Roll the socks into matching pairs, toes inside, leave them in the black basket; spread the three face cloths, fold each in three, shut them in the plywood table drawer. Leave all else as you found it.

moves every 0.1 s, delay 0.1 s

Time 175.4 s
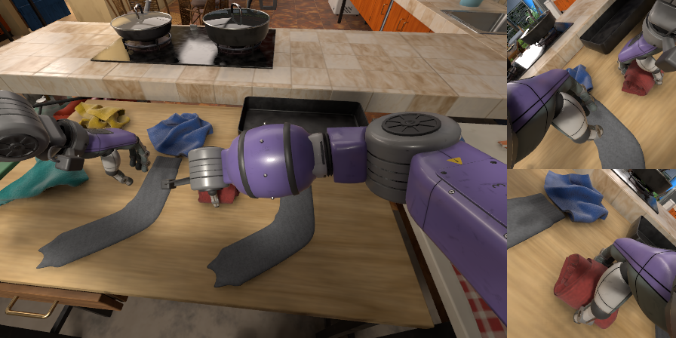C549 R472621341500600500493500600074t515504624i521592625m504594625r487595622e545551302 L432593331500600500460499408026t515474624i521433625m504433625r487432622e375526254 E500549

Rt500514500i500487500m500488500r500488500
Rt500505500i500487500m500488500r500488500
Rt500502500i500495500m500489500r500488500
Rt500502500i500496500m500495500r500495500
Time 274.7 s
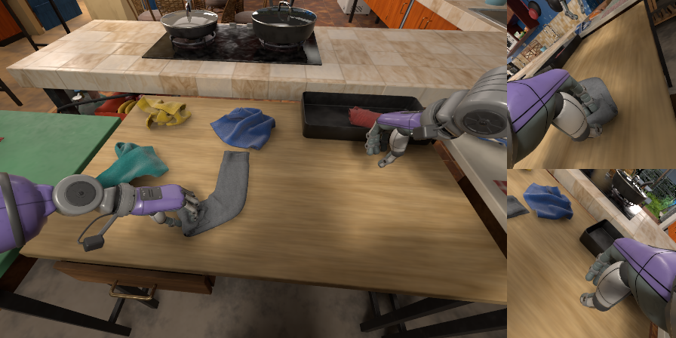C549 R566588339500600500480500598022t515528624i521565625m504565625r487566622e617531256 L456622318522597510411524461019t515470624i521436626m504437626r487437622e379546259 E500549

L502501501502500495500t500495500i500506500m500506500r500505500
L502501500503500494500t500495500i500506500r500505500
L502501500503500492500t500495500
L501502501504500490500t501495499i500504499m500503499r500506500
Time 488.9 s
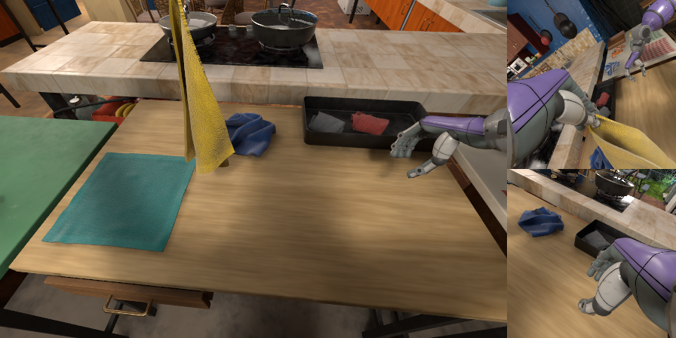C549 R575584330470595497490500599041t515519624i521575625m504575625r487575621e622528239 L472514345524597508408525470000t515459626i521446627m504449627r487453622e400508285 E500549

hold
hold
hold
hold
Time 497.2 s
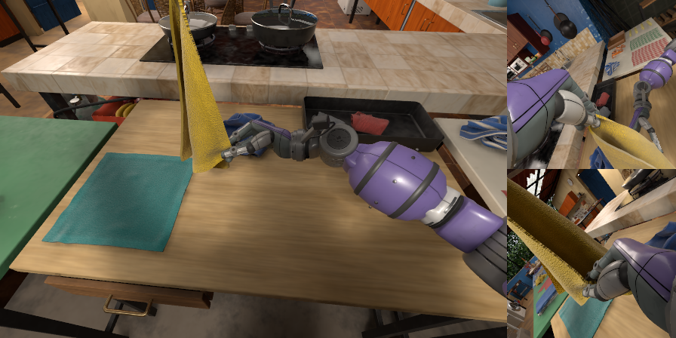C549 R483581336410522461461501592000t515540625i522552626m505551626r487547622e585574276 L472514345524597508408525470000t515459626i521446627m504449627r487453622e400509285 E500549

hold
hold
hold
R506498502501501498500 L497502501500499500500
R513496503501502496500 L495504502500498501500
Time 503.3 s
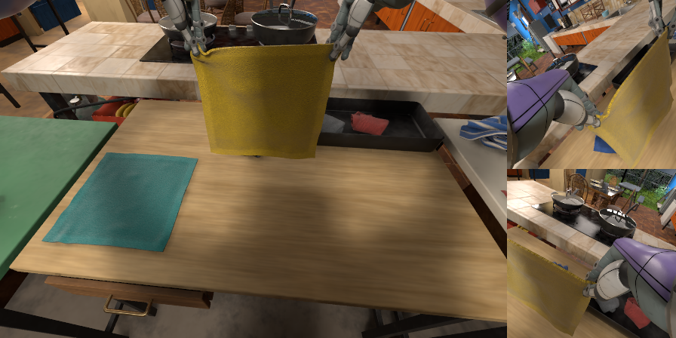C549 R535543364470595502492495600000t515540625i523552626m505551626r487547622e597525284 L469543370520598504446515417000t515459626i521446627m504449627r487453622e403515289 E500549

R500506500 L500506500
R500511500 L501511500
R500514500 L501514500
R499515500 L501515500e497503498
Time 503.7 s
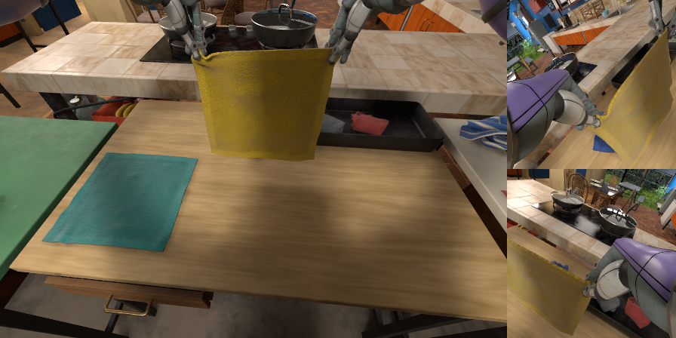C549 R535545364470595502492495600000t515540625i523552626m505551626r487547622e598526284 L469545370520598504446515417000t515459626i521446627m504449627r487453622e403516289 E500549

R499514500 L501515500
R500514500500500499500 L501514500
R500514500 L501514499
R499514499 L500514498
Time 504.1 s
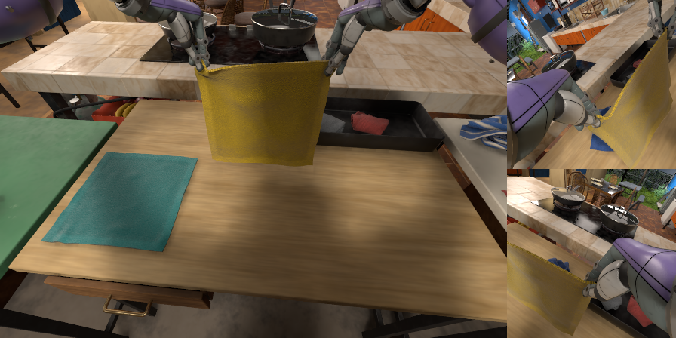C549 R535551364470595502492495600000t515540625i523552626m505551626r487547622e598529284 L470551369520598504446515417000t515459626i521446627m504449627r487453622e402517289 E500549

R499512495500499500500 L499512495
R498511491500498499500 L499512491
R498511486500498499500 L499511486500501500500
R499511482500498499500 L499511482
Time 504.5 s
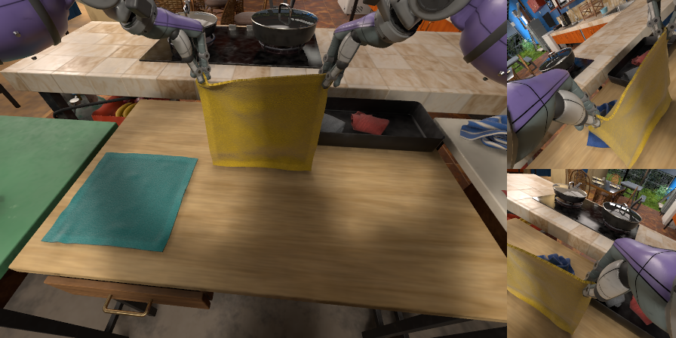C549 R534557362471596502490495599000t515540625i522552626m505551626r487547622e600531282 L469557367520598504446515417000t515459626i521446627m504449627r487453622e400520287 E500549

R499512481500497498500 L499512482500501501500
R499512482499497498500e508500491 L499512482500502502500
R498513484499497498500 L499513483499502502500
R498513483500497498500 L498514483499502501500
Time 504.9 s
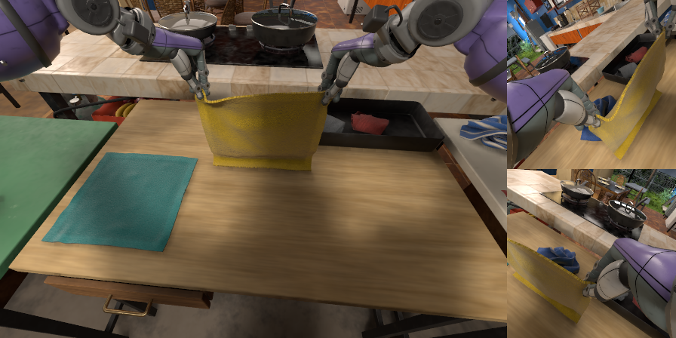C549 R534562354473596501486495599000t515540625i523552626m505551626r487547622e603533278 L469562360519598504444514418000t515459626i521446627m504449627r487453622e395521284 E500549

R498515482500496498500 L499515482499502501500
R499514483500496498500 L499513483500502502500e492501492
R499514483500496498500 L499514483e493499492
R499515482500496498500 L498515482500502501500e492501491
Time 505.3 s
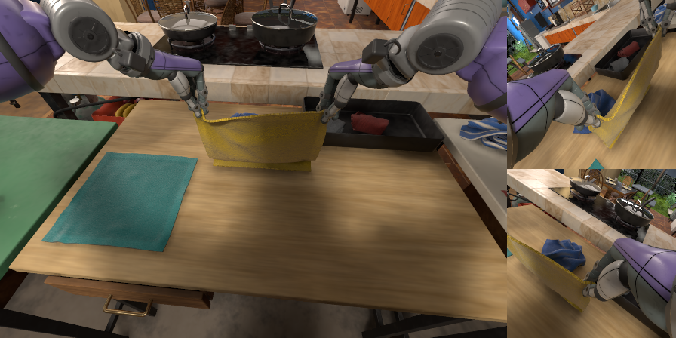C549 R533568347476597500481495598000t515540625i523552626m505551626r487547622e607534274 L468568352517599503442512420000t515459626i521446627m504449627r487453622e391523280 E500549

R498515482500496498500 L498515482499502502500e492506492
R498518482499497497500 L499517482499502502500e493507493
R498515482499497498500 L499516482500502502500
R498515483500496498500 L499516483500502501500
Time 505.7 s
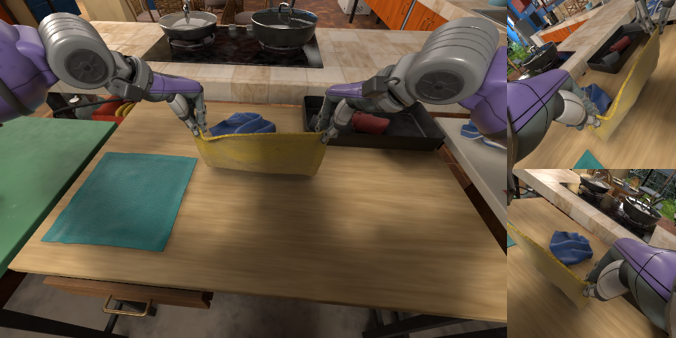C549 R532575339480598498475497597000t515540625i523552626m505551626r487547622e609536271 L468574344515599502439511421000t515459626i521446627m504449627r487453622e388524276 E500549

R499518482500496498500 L498518482499502501500
R498517482500496498500 L498517482500502502500
R498517483500496498500 L499517483500502502500
R498518483500496497500 L499518483499502502500
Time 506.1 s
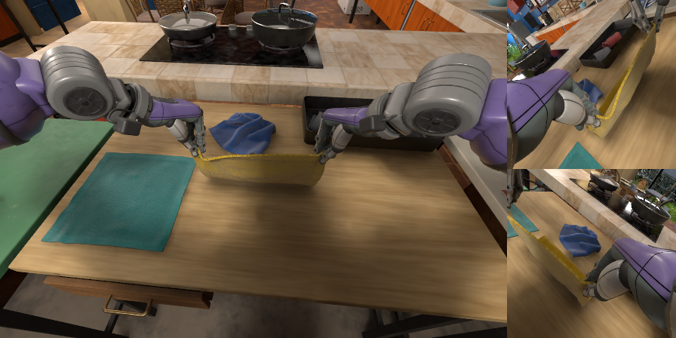C549 R532583330483599497469497595000t515540625i523552626m505551626r487547622e611539266 L467583335512599502436509423000t515459626i521446627m504449627r487453622e385528272 E500549

R499518483500497497500 L499517484
R499517484500497498500 L499518483500502501500
R498517483500496498500 L499517483500502502500
R498517483500496498500 L499517483500502502500
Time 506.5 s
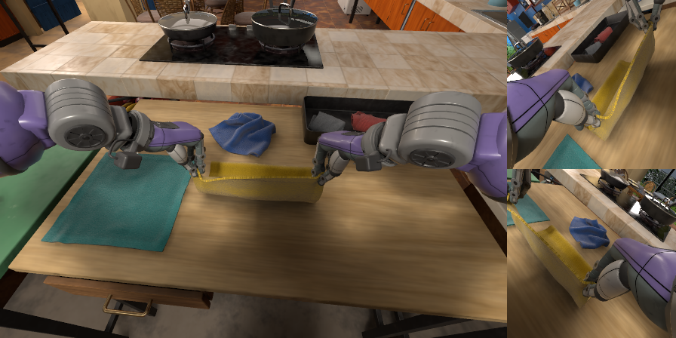C549 R531590324487599497465498594000t515540625i523552626m505551626r487547622e612541264 L466590329511599501434508425000t515459626i521446627m504449627r487453622e383530270 E500549

R499516483499497498500 L498517483500502501500
R498516483499497498500 L498517483500502501500e497503494
R498515483500496498500 L499515483500502502500
R499515483500496498500 L499514483499502502500
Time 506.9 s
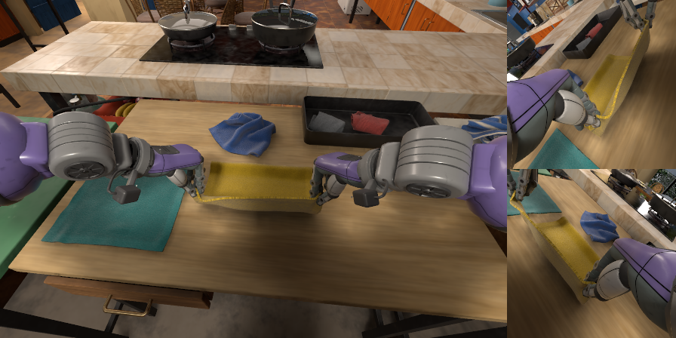C549 R530598315490599496459500591000t515540625i523552626m505551626r487547622e613544262 L466598320508600501432506427000t515459626i521446627m504449627r487453622e381533267 E500549

R499515483500496498500 L498515483
R498514482500496498500 L498514482500502502500
R498513483500497497500 L499513483
R499512483500497497500 L499513483500501501500
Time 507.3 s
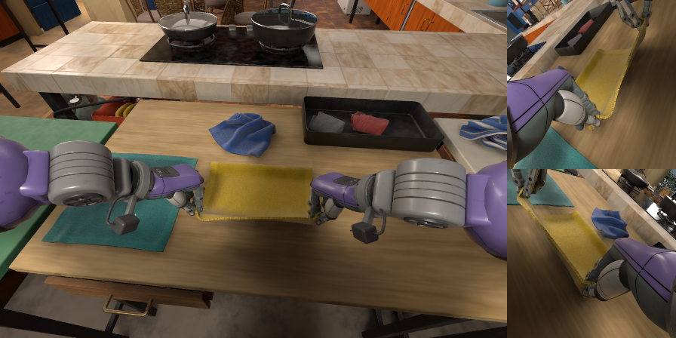C549 R530604309493600496454501589000t515540625i523552626m505551626r487547622e614546260 L465604314506600501430504429000t515459626i521446627m504449627r487453622e380536265 E500549

R498512484500497498500e501502498 L499512484500502501500
R498512484500497499500 L499511484500502502500
R499511485500497498500 L499511485
R499511485500497498500 L499511486499501501500
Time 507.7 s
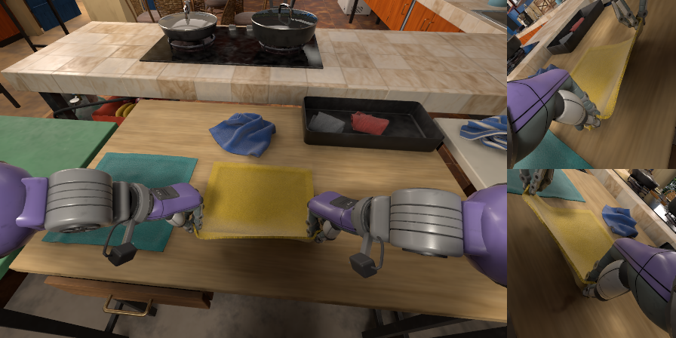C549 R529609301497600496451502587000t515540625i523552626m505551626r487547622e614547259 L465609306504600501428503430000t515459626i521446627m504449627r487453622e379538262 E500549

R499511486500497498500 L499511487499502501500
R499511488500497498500 L499511487500502501500
R499510489500497499500 L499511488500501501500
R499510489500498499500 L499511489500501501500
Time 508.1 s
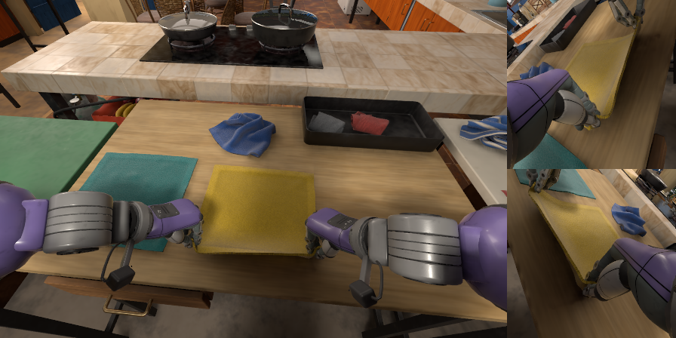C549 R529614295500600496447504585000t515540625i523552626m505551626r487547622e614550257 L464614300502600500427502432000t515459626i521446627m504449627r487453622e378541260 E500549

R499510490500498499500 L499510490500501501500
R499510491500498499500 L499510491500501501500
R499510492500498499500 L499509492500501501500
R500508494 L500508494
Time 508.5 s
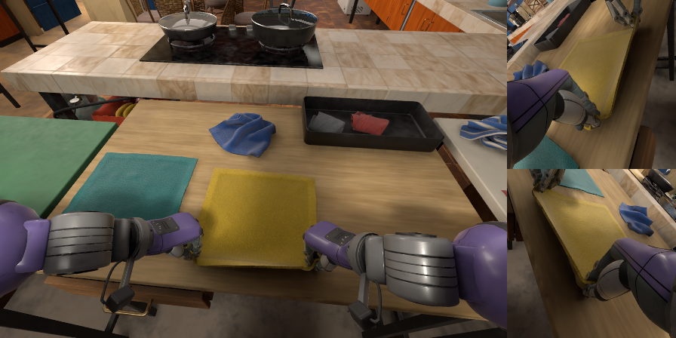C549 R528619291502600496444504583000t515540625i523552626m505551626r487547622e613552256 L464619296501600500426501433000t515459626i521446627m504449627r487453622e378543259 E500549

R500505496 L500505496
hold
hold
hold
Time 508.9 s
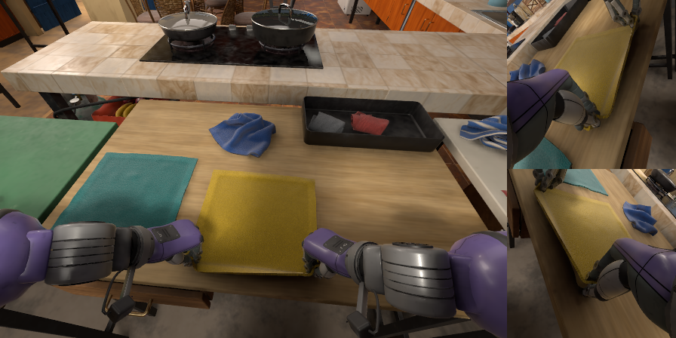C549 R528621289502600496443505582000t515540625i523552626m505551626r487547622e613554256 L464621294501600500425500433000t515459626i521446627m504449627r487453622e378544258 E500549

hold
hold
L499501501
hold
L499500500
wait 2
R501500499499500499500t502525490i497485494 L499500499r500499500
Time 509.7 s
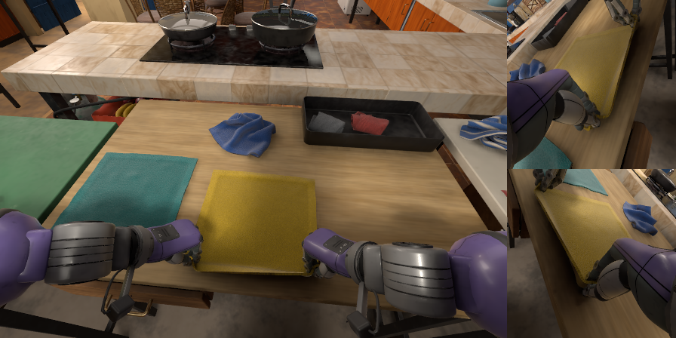C549 R528621289502600496443504582000t515540625i523552626m505551626r487547622e613554256 L463621294501600500425500433000t515459626i521446627m504449627r487453622e378544258 E500549

R502500498498500498500t502515494i498493497m500499498r500506501 L498500498t501482493i499508496m500503497r500494501
R502500498498500498500t501497498i499507499m499511499r500511500 L497500498t500502498i500494499m500490499r499487501
R502500498498500498500t500484500i500516500m499515500r500519501 L497500498t500517499i500485499m500485499r499479500
R501500498498500498500t500481500i499519500m500515500r500519500 L498500498t500520498i500483499m500483498r500484500
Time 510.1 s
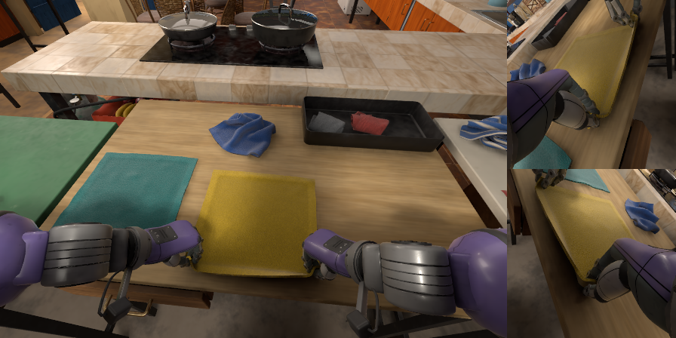C549 R529621288505600494444508582002t515540624i521557626m504557625r487555622e613554256 L463621294500600500425500433002t515459625i521442626m504443626r487444623e378544257 E500549

R501499498498500499500i499513499m500512500 L498500498t500517499i500487499m500488499r501491499
R502499498497500499500t500494500i500504499m500506500 L498500498t500507500i500496500m500495500r501495499
R502500498i500499499 L498500498t500501500
R501500498498500498500 L498500498
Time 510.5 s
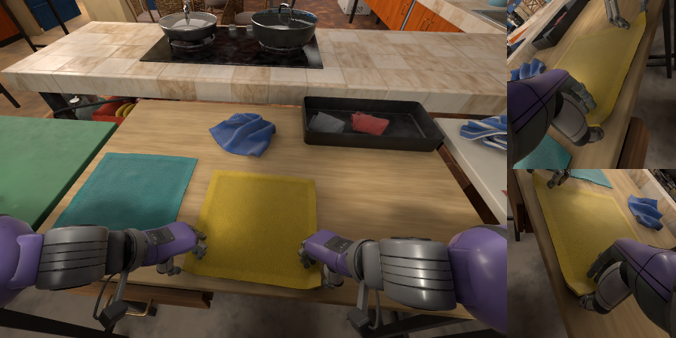C549 R530621287507599490444512582034t515522624i521572625m504571625r487571622e613553257 L462621293501600500425500433035t515478624i521428625m504429625r487430622e377544256 E500549

R501500498498500498500 L497500498t500499500
R501500498498500498500 L497500498
R501500498498500499500 L498500498
L499500498
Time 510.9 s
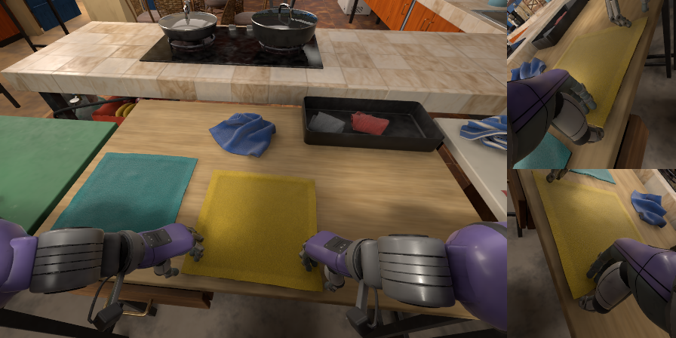C549 R530621286509599487444516582034t515522625i521571625m504571625r487571622e612553258 L460621292500600500425500433033t515477624i521429626m504429626r487429621e376543254 E500549

R501500500
hold
hold
R501493503499498499500 L500492501499500501500
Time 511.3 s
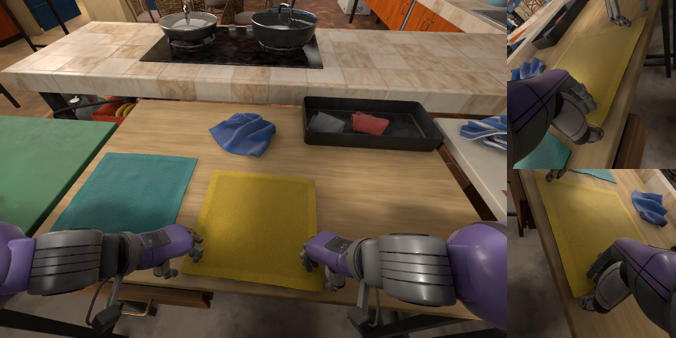C549 R531621286509599487444516581034t515522625i521571625m504571625r487571622e613553258 L460621292500600500425500433033t515477624i521429626m504429626r487429621e376543254 E500549

R502485506498496498500 L499485503499501502500
R502482507497495498500 L498482505499501502500e499487503
R502481509497495498500 L498481506498500502500
R501483512499495499500 L498483508498500502500
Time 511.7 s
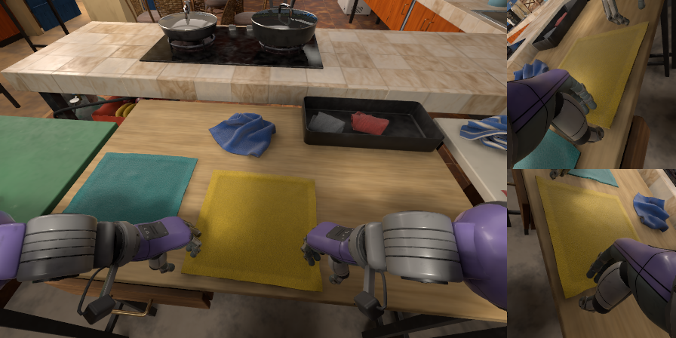C549 R531614288513598484440520577034t515522625i521571625m504571625r487571622e613550259 L460614293498600499425498434033t515477624i521429626m504429626r487429621e376540254 E500549

R499485513500495499500 L498485510499501501500
R498486516502496500500 L498487514500502501500
R496487519504497501500 L498487519501502500500
R493488523505497501500e496494511 L498488525502502500500
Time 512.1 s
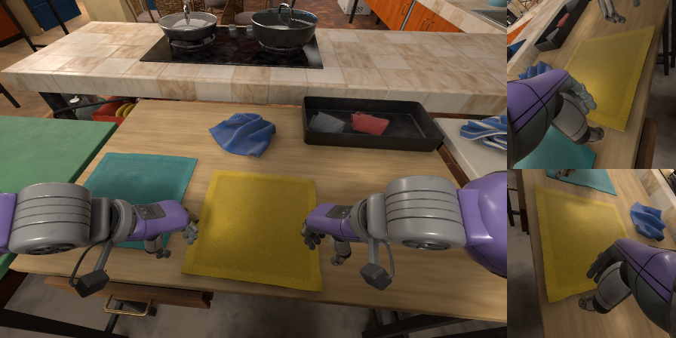C549 R531607296514598488435519573034t515522625i521571625m504571625r487571622e612546263 L459607299496600498424496436033t515477624i521429626m504429626r487429621e376535256 E500549

R491489526505497501500e493495514 L498489528502503500500
R490490528505497501500e492497515 L498490532502503500500
R489491529506497501500 L498490535503503500500
R488492529506497502500 L498492537503503500500
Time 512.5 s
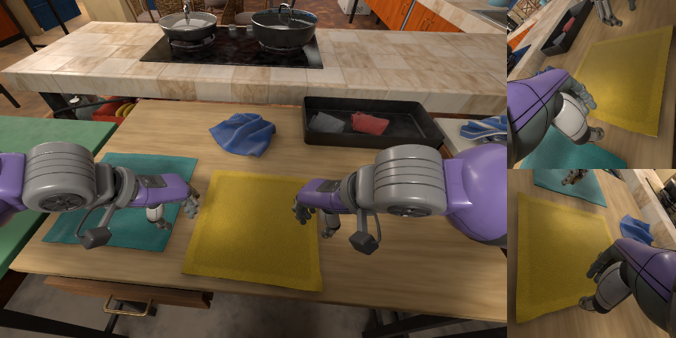C549 R527603307513599495431513572034t515522625i521571625m504571625r487571622e610544268 L458603311496600501421497439033t515477624i521429626m504429626r487429621e378533260 E500549

R488494529506497502500 L499495537502503500500
R489497528505497501500 L499497536502502500500e511495519
R490499526505498501500 L499499534502502500500
R490500524504498501500 L500500533502502500500
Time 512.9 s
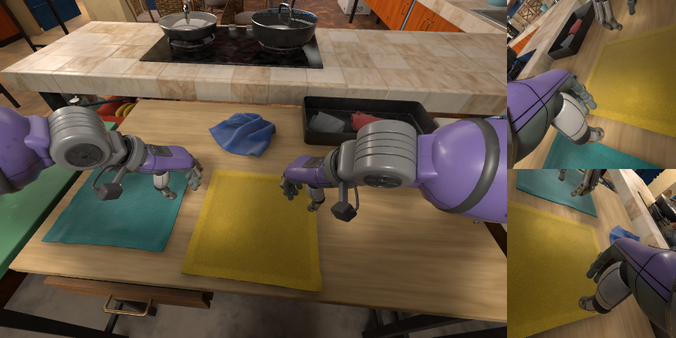C549 R522601320511599503428506569034t515522625i521571625m504571625r487571622e605545274 L457601327496600504419499442033t515477624i521429626m504429626r487429621e382532268 E500549

R490501524504498501500 L500501533
R490501524504498501500 L500501533501501501500
R491502523503497501500 L500501533501502501500
R491502522503498501500 L500502531502501501500e515501517
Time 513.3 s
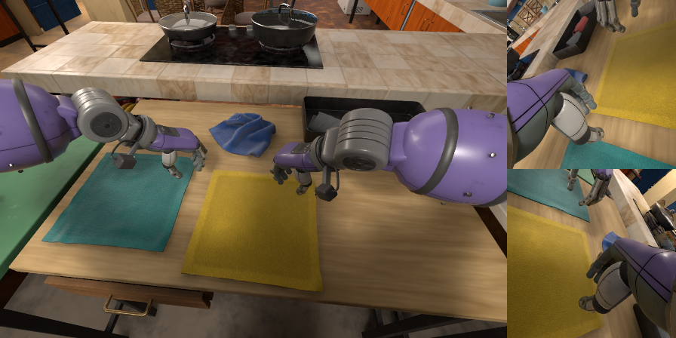C549 R517601330510599509426501567034t515522625i521571625m504571625r487571622e600546279 L458601342496600505417499444033t515477624i521429626m504429626r487429621e388532276 E500549

R491502522504498501500 L500502532502501501500e516502517
R491503520504498501500 L500503531e517504517
R492505519503498501500 L501505530501501501500
R492505518503498501500 L501505530502501501500
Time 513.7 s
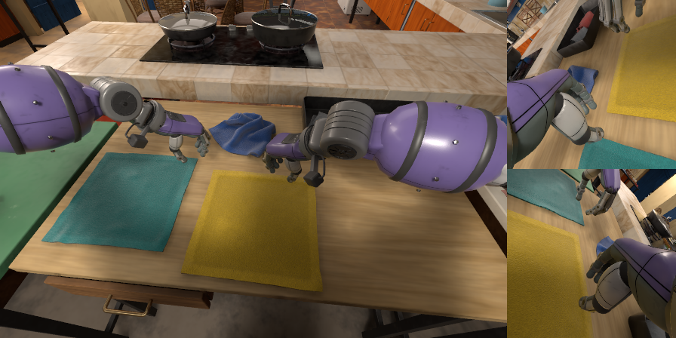C549 R513602340508599514424497565034t515522625i521571625m504571625r487571622e595547284 L458602356495600507416499445033t515477624i521429626m504429626r487429621e395533284 E500549

R492506517503498501500 L501505528502501500500
R493506516503498501500 L501506526501501500500
R493506514 L501506525501501501500
R494506513502499500500 L501507523501501501500
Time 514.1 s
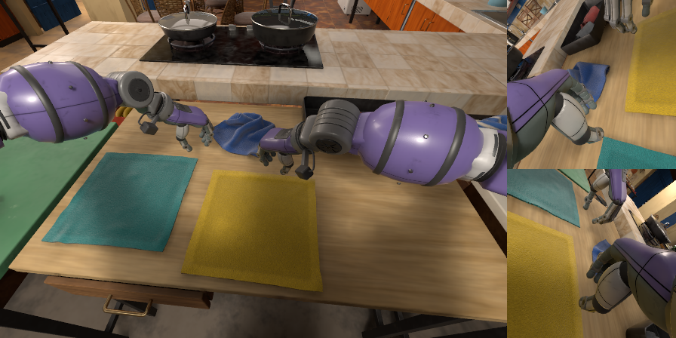C549 R510605347506598518422494562034t515522625i521571625m504571625r487571622e591549287 L458605368495600508415500447033t515477624i521429626m504429626r487429621e403538290 E500549

R494507512503499501500 L501507521501501501500
R495507510502499501500 L501507518501501501500
R496506508502499500500 L501505516
R497503505501499500500 L500504509501500500500
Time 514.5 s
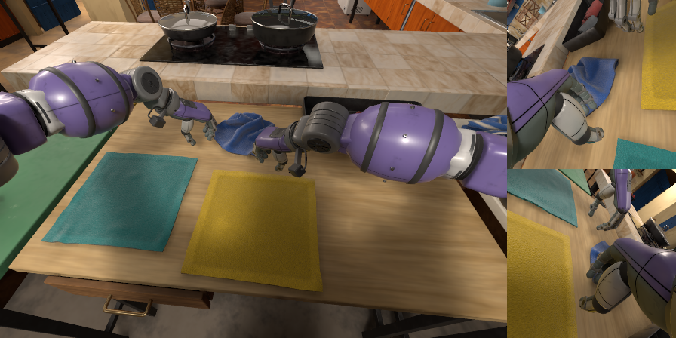C549 R508608353505598521421492561034t515522625i521571625m504571625r487571622e587551289 L458608377494599509414499448033t515477624i521429626m504429626r487429621e413542295 E500549

L500501503
hold
hold
B501500500
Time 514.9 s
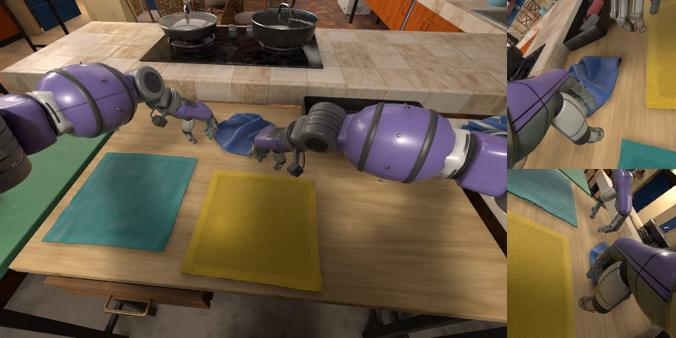C549 R507608353505598521420491560034t515522625i521571625m504571625r487571622e586551289 L459608378494599510414500448033t515477624i521429626m504429626r487429621e415543296 E500549

B510500500
B525500500
B538500500
B545500500
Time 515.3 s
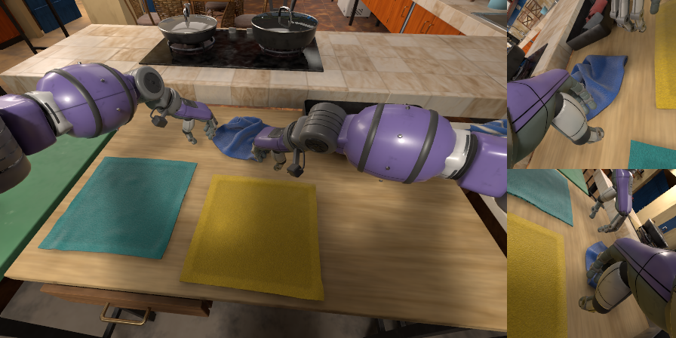C549 R507608354505597522420491560034t515522625i521571625m504571625r487571622e586551288 L459608379494599511414500448033t515477624i521429626m504429626r487429621e415544295 E500549

B542500500
B532500500
B514500500
R500498496
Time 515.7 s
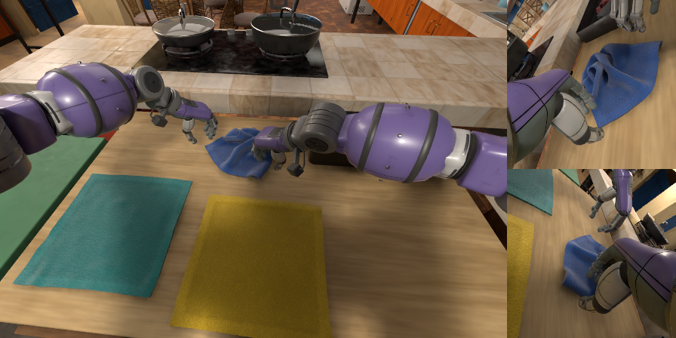C549 R507609353505598521420491560034t515522625i521571625m504571625r487571622e586551287 L459609378494599510414500448033t515477624i521429626m504429626r487429621e415543294 E500549

hold
hold
hold
hold
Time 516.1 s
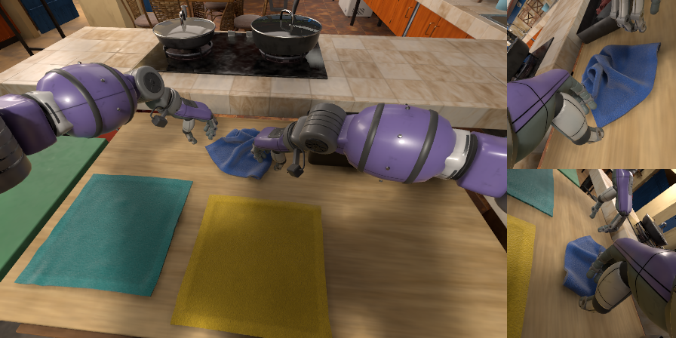C549 R507609353505598521420491560034t515522625i521571625m504571625r487571622e586551289 L459609378494599510414500448033t515477624i521429626m504429626r487429621e415543296 E500549

hold
hold
L503502503501501501500t500502500i500499500m500498500r500498500
L505504506502501501500
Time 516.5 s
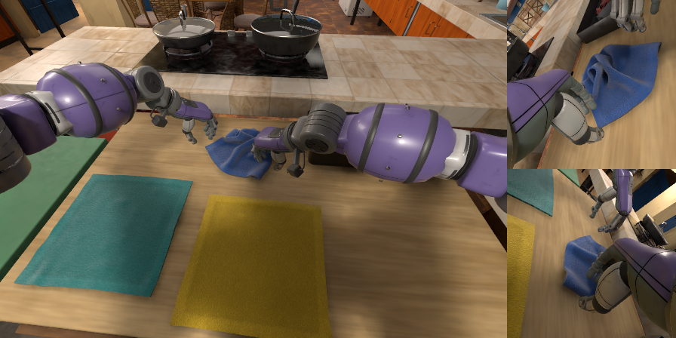C549 R507608353505598521420491560034t515522625i521571625m504571625r487571622e586551289 L459609379493599511414500449034t515477624i521429626m504429626r487429621e416544297 E500549

L507506507503502502500t500501500
L507507507504502502500
L508509508505503502500
L508510508505503502500
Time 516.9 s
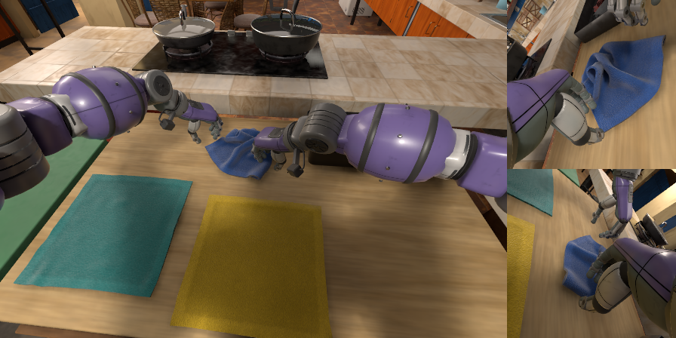C549 R507608353505598521420491560034t515522625i521571625m504571625r487571622e586551289 L462611382491598516413500451036t515479624i521428626m504427626r487427621e419545298 E500549

L508511506504502502500
L507512505504502502500
L506513504
L505513503
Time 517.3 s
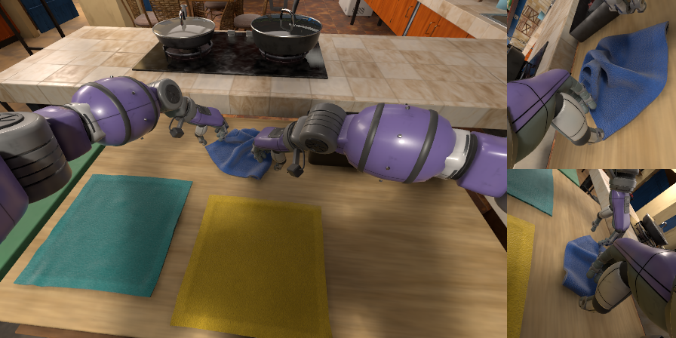C549 R507608353505598521420491560034t515522625i521571625m504571625r487571622e586551289 L465616385489597522411500454036t515479624i521428626m504427626r487427621e424549299 E500549

L505512502
L504509502
L502506500
hold
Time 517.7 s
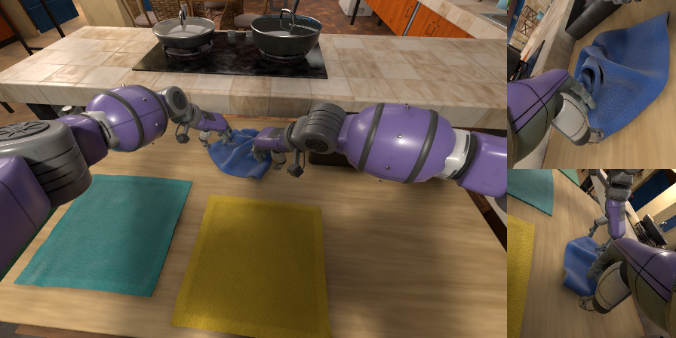C549 R507608353505598521420491560034t515522625i521571625m504571625r487571622e586551289 L467621385489597522411500454036t515479624i521428626m504427626r487427621e429552299 E500549

hold
hold
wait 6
L500501501
L500503501
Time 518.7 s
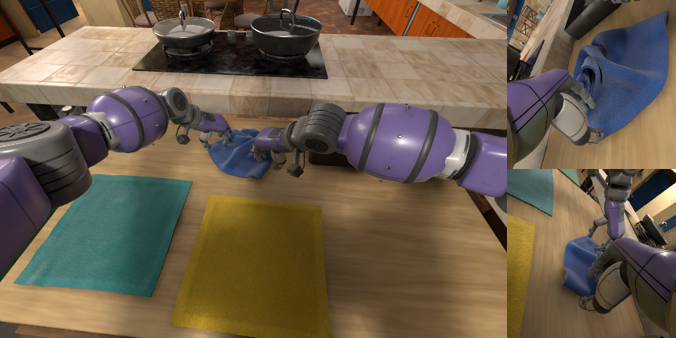C549 R507608353505598521420491560034t515522625i521571625m504571625r487571622e586551289 L467621385489597522411500454036t515479624i521428626m504427626r487427621e429552299 E500549

hold
L500503501
hold
hold
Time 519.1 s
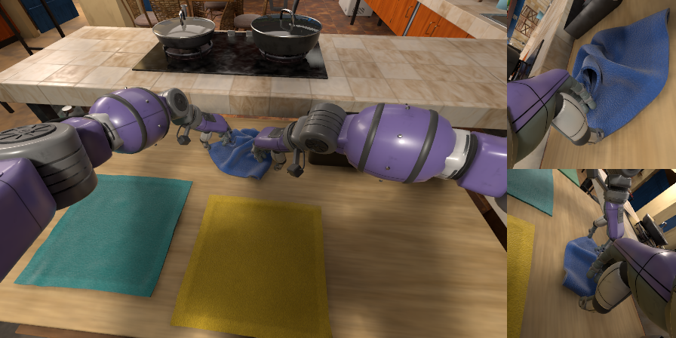C549 R507608353505598521420491560034t515522625i521571625m504571625r487571622e586551289 L467622386489597522411501454036t515479624i521429625m504427626r487427621e431553299 E500549

L499503500500500501500
Li500498500
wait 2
Lt500495500i500504500m500506500r500505500
L500503501
